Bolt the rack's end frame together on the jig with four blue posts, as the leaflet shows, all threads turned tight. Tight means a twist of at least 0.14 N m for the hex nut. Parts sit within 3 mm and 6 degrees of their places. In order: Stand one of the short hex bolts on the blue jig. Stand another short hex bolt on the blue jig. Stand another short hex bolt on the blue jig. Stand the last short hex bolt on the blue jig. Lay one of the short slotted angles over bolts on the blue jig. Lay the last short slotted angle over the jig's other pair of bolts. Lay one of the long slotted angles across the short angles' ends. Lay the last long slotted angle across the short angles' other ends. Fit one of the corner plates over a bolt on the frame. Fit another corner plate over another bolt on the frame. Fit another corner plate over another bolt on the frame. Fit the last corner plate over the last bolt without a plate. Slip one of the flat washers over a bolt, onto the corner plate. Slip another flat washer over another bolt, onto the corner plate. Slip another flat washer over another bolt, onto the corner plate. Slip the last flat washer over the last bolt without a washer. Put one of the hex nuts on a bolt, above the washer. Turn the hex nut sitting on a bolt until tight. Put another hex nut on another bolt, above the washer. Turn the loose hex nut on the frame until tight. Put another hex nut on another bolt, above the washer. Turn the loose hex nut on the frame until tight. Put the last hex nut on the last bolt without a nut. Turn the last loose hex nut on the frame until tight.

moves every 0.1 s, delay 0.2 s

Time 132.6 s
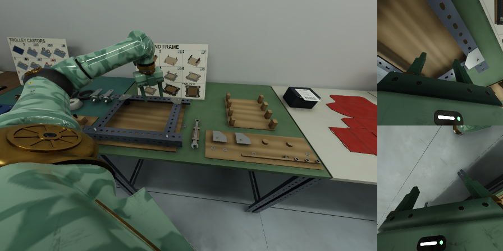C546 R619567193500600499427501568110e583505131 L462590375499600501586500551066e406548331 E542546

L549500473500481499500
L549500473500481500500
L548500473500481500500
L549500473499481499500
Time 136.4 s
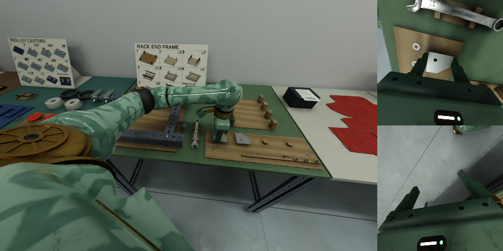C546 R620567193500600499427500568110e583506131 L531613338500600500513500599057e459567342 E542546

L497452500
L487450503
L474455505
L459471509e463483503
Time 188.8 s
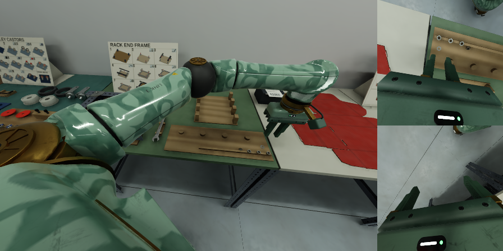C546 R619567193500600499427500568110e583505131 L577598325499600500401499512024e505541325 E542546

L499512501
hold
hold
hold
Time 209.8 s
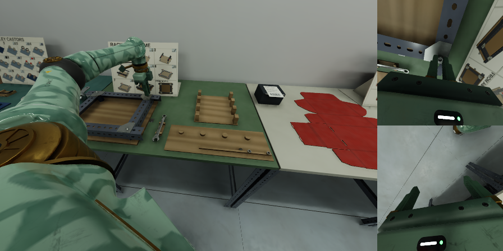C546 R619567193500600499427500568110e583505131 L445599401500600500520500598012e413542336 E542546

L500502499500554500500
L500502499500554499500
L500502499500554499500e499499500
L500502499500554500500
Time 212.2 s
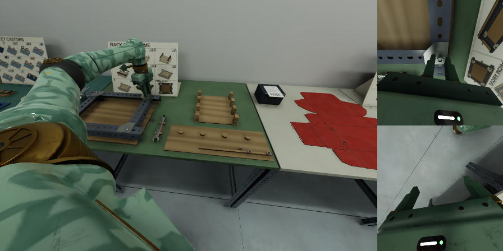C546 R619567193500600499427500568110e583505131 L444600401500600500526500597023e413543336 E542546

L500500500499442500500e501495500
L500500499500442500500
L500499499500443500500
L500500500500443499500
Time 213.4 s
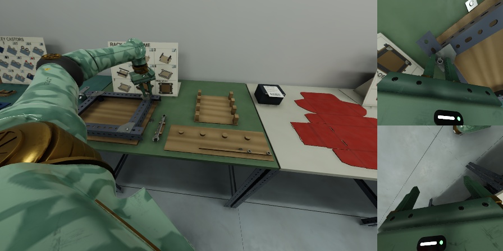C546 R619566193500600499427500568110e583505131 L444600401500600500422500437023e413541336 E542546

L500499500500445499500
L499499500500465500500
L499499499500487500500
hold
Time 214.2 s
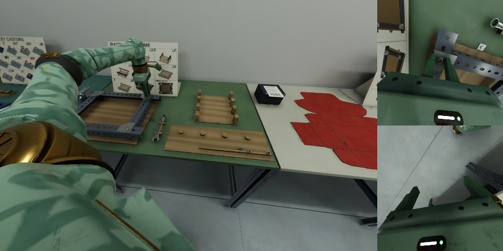C546 R619566193500600499427500568110e583505131 L444599401500600500493500400023e413540336 E542546

L500500500500551500500
L500500500500556500500
L500500500501557500500e500499501
L500500500501558500500
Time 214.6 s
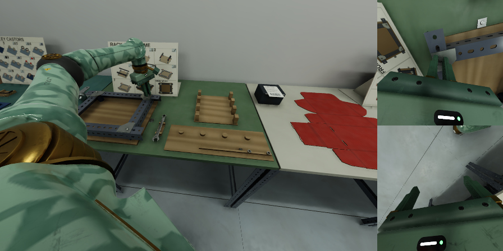C546 R619566193500600499427500568110e583505131 L444600401500600499437500423012e413541336 E542546

L500500500500558500500
L500500500500558500500
L500500500500558500500
L500500500501558500500
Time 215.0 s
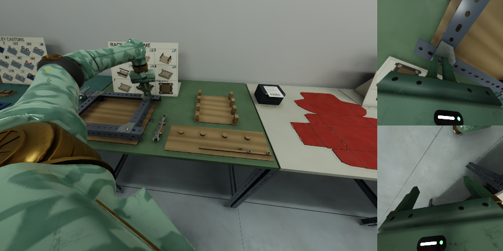C546 R620567193500600499427500568110e583505131 L444600401500600499400500495012e413541336 E542546

L500500500500557500500
L500499500500558500500
L500499500500558500500
L501499500501558500500e500498501
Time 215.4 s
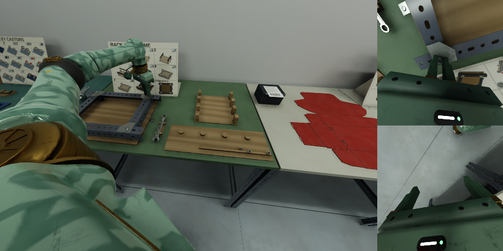C546 R620567193500600499427500568110e583505131 L444600401500600499429501571012e413542336 E542546

L501499500501558500500
L501499500501558499500
L501499500500558499500
L500499499500557500500
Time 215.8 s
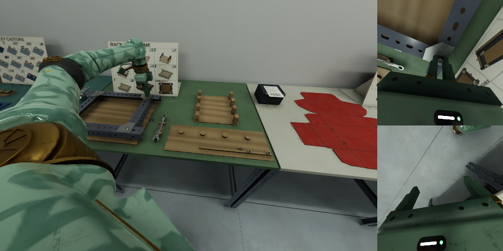C546 R619566193500600499427500568110e583505131 L444600401500600500506500600012e413542336 E542546

L501499499501557500500
L501499499501557500500
L501499499500558500500
L500499499500558500500
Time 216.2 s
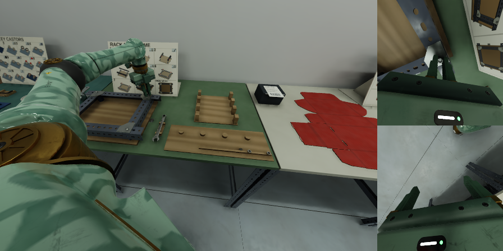C546 R619566193500600499427500568110e583505131 L444600401500600500578500563012e413543336 E542546

L500499499500558499500e500499501
L500499499500558499500
L500499499500554500500
L500499499500535500500
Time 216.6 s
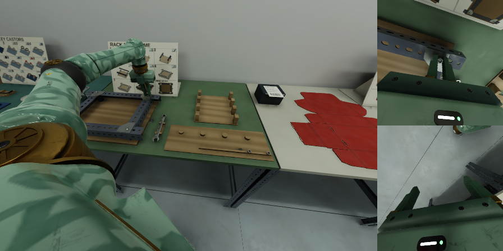C546 R620567193500600499427500568110e583505131 L444600401500600500599500485012e413544336 E542546

hold
hold
L500499499500500500500
L500499499500498500511
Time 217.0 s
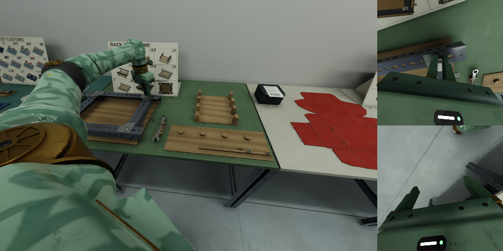C546 R620567193500600499427500568110e583505131 L444600401500600500584500446012e413544336 E542546

L500499499500488500500
L500498499500476500500
L499499500499461500500
L499499500499449499500
L500500500500443500500
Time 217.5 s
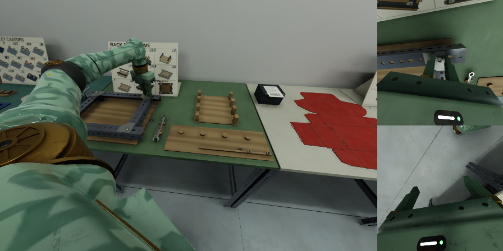C546 R620567193500600499427500568110e583505131 L445600401500600500592500461023e413544336 E542546

L500500499500443500500
L500500499500442500500e500495501
L500499500500442500500
L500499500500442500500
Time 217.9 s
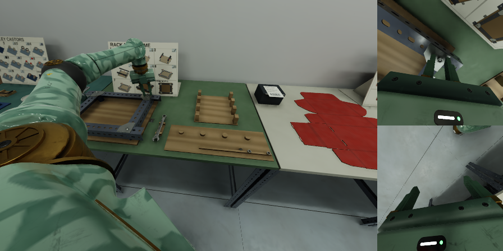C546 R620567193500600499427500568110e583505131 L445600401500600500593500537023e413544336 E542546

L500500500499442500500
L500500500499442500500
L500499500500442500500
L500499499500442500500
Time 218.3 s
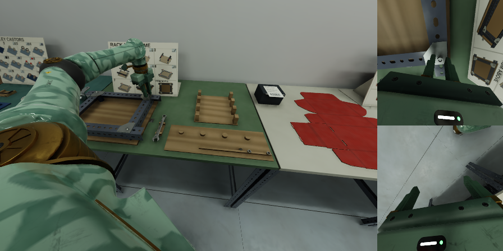C546 R620567193500600499427500568110e583505131 L445600401500600500535500594023e413543336 E542546

L499499499500443500500
L499500500500443500500
L500500500500442500500e500495500
L500500499500442499500
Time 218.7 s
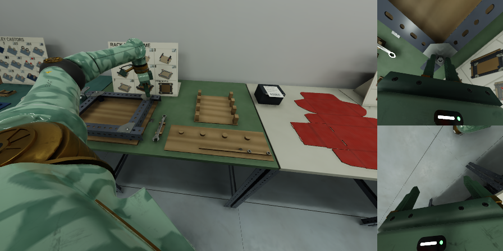C546 R620567193500600499427500568110e583505131 L445600401500600500454500589023e413543336 E542546

L500499499500442499500
L499500499499442500500
L500499500499442500500
L500499500500443500500
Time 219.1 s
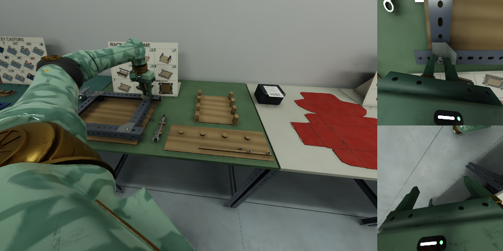C546 R619567193500600499427500568110e583505131 L444600401500600500403500525023e413541336 E542546

L500499500500443500500
L500500500500442499500
L500500500500442499500e499495499
L500500499500442500500
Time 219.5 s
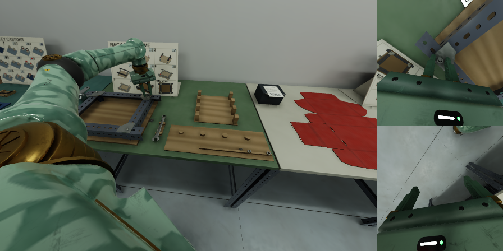C546 R619567193500600499427500568110e583505131 L444600401500600500417500445023e413541336 E542546

L500499499500446500500
L500500499500466500500
L499499500500486500500
hold
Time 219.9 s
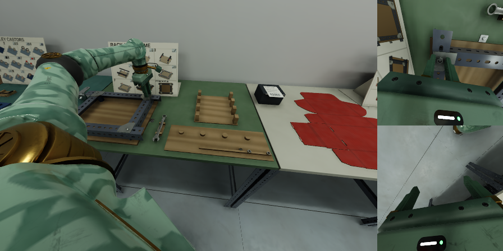C546 R620567193500600499427500568110e583505131 L445600401500600500483500401023e413540336 E542546

L500499500
hold
hold
hold
L500500500
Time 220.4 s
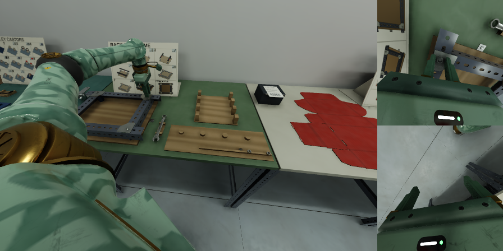C546 R620567193500600499427500568110e583505131 L445600401500600500496500400023e413540336 E542546

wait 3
L500499499500512500486
L500499499500526500500
L500500500500540500500
L500500500500551500500
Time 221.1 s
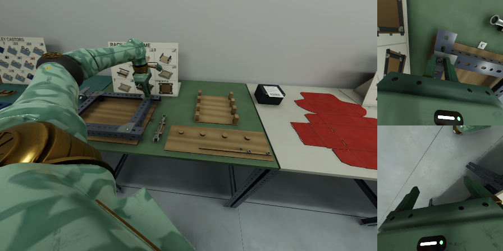C546 R620567193500600499427500568110e583505131 L445600401500600500484500401013e413540336 E542546

L500500500500557500500
L500500500500557500500
L500500501500557500500
L500500501501558500500
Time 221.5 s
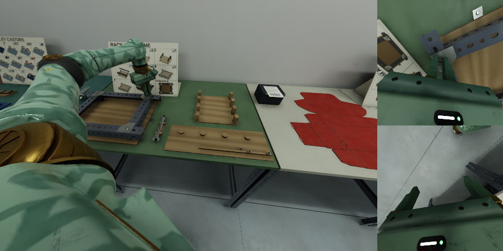C546 R620567193500600499427500568110e583505131 L445600401500600499422500437012e413541336 E542546

L500500501501558499500e499499500
L501500501501558499500
L501500501500557500500
L501500501501557500500
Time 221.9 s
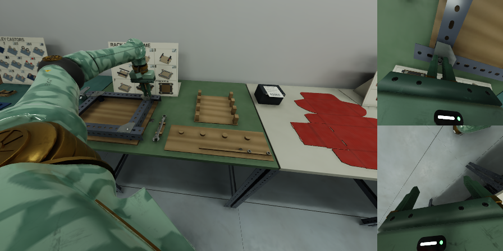C546 R620567193500600499427500568110e583505131 L444600401501600499401501516012e413542336 E542546

L501500501501558500500
L502500501501558500500
L502500501500558500500
L502500500500558499500
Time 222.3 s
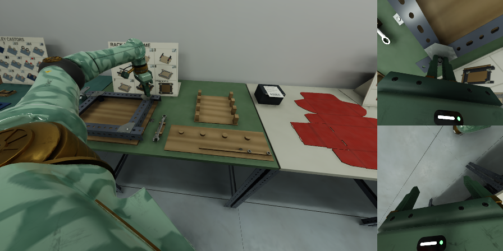C546 R620567193500600499427500568110e583505131 L444600401500600500445500584012e413542336 E542546

L502500500500558499500e500499500
L502500500501558499500
L502500500501558499500
L502500499500558500500
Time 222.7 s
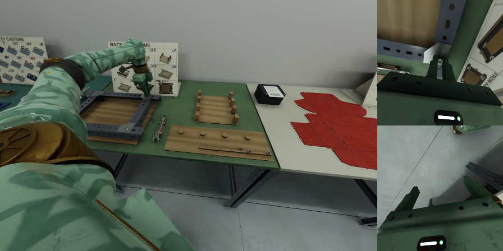C546 R620567193500600499427500568110e583505131 L444600401500600499525501597012e413543336 E542546

L502500499500558500500
L502500499500558499500
L502500499500558499500
L502500498500558500500
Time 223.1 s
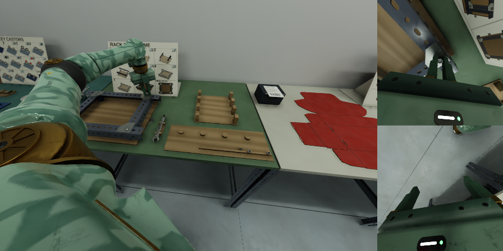C546 R619566193500600499427500568110e583505131 L444600402500600500589500546012e413543336 E542546

L501500498500558500500e499498499
L501500498500554499500
L501499499499534499500
L500499499499513500500
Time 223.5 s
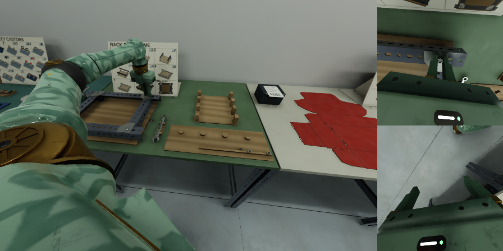C546 R620567193500600499427500568110e583505131 L444600402500600500594500465012e413544336 E542546

hold
hold
L500499498500488500511
L500499498500475500500
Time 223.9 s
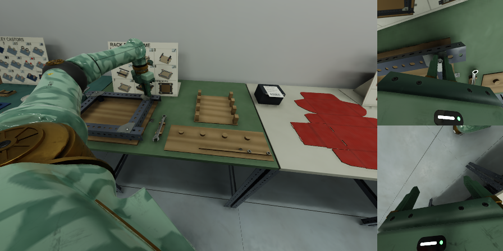C546 R620567193500600499427500568110e583505131 L445600402500600499584500446012e414544336 E542546

L500498499500460500500
L500499500500449499500
L500500500500443500500
L500500500500442500500
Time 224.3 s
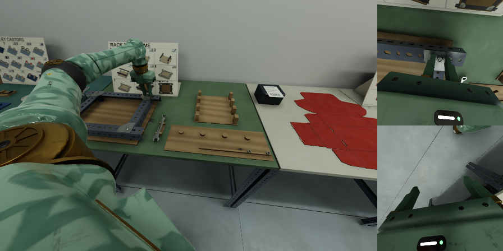C546 R620567193500600499427500568110e583505131 L445600401500600500599500486023e413544336 E542546

L500499500500442500500
L500499500499442500500
L500500499499442500500e500496499
L500500499500442500500
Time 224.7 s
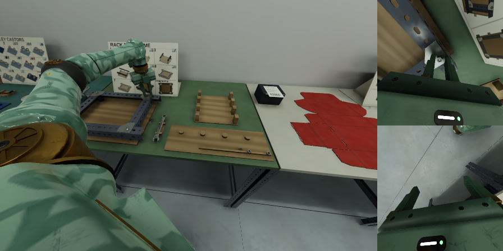C546 R620567193500600499427500568110e583505131 L445600401500600500577500564023e413544336 E542546

L499499500500442500500
L499500500500443500500
L500500500500442500500
L500500499500442500500
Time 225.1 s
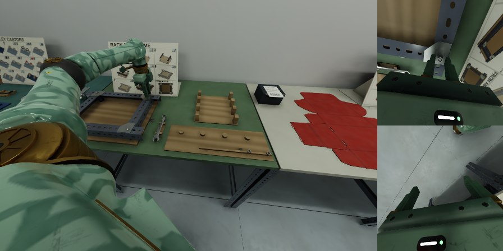C546 R620567193500600499427500568110e583505131 L445600402500600500504500600023e413543336 E542546

L500499499500442499500
L500499500500443499500e499495499
L500499500499442500500
L500499500499442500500
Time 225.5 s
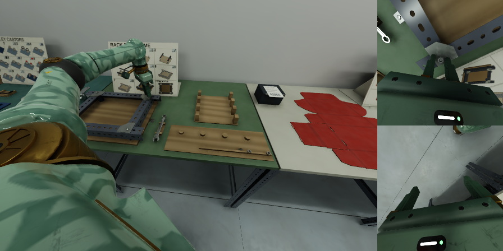C546 R620567193500600499427500568110e583505131 L445600401500600500428500570023e413543336 E542546

L500500499499443500500
L500500499500442499500
L500500500500442500500
L499500500500442500500
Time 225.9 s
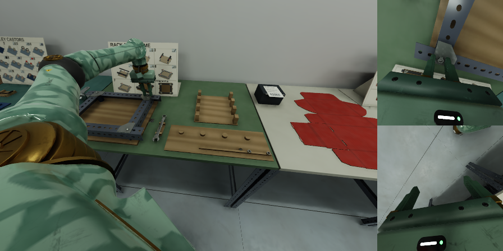C546 R620567193500600499427500568110e583505131 L445600401500600499400500494023e414541336 E542546

L500499500500443500500
L500499499500443500500e500496501
L500499499500442500500
L500499500500446499500
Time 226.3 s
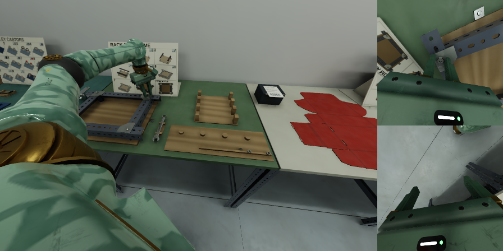C546 R620567193500600499427500568110e583505131 L445600401500600500438500421023e413541336 E542546

L499500500500466499500
L499500500500487500500
hold
L500499499500500500500
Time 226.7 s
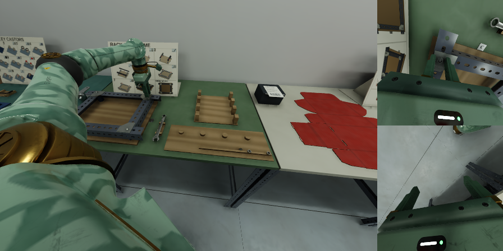C546 R619566193500600499427500568110e583505131 L445600401501600500495500400023e413540336 E542546

hold
hold
L500500500500512500486
L500500500500525500500
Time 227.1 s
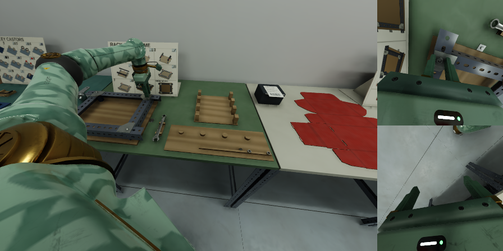C546 R619567193500600499427500568110e583505131 L445600401501600500496500400023e413540336 E542546

L500500500500538500500
L500500500500547500500
L500500500501552500500
L500500500501553500500
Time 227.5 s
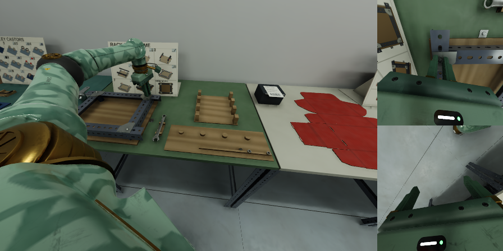C546 R619567193500600499427500568110e583505131 L445600401500600499456500410012e413540336 E542546

L500500500500554500500e501498501
L500500500500554500500
L501500501501553500500
L501500501501553500500
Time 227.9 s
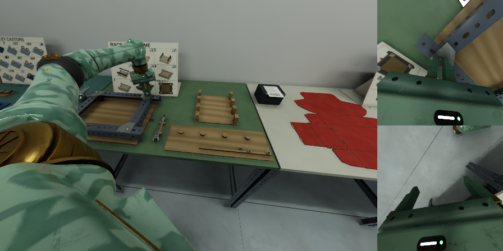C546 R619567193500600499427500568110e583505131 L444600401500600499406500466012e413541336 E542546

L501500501500553500500
L501500501500554500500
L501500500500553499500
L501500500501554499500
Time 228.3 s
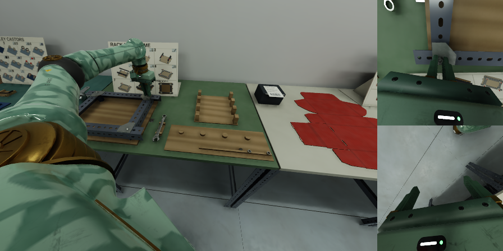C546 R619566193500600499427500568110e583505131 L444600401500600499409500541012e413541336 E542546

L502500500501554499500
L502500500500553500500
L502500500500553500500e502498502
L502500500500554500500
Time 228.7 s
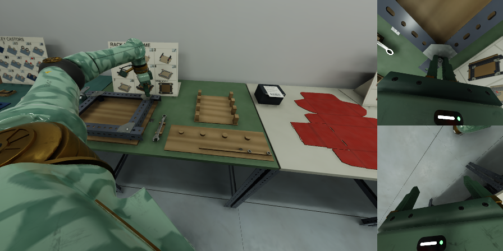C546 R620566193500600499427500568110e583505131 L444600401500600500464500593012e413543336 E542546

L502500500501553499500
L502500500500553499500
L502500499500553499500
L502500499500554500500
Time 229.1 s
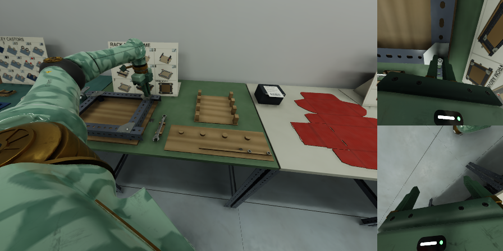C546 R620566193500600499427500568110e583505131 L444600401500600500539500592012e413542336 E542546

L502500499501554500500
L502500499500553499500
L501500499500553499500
L501500499500553499500
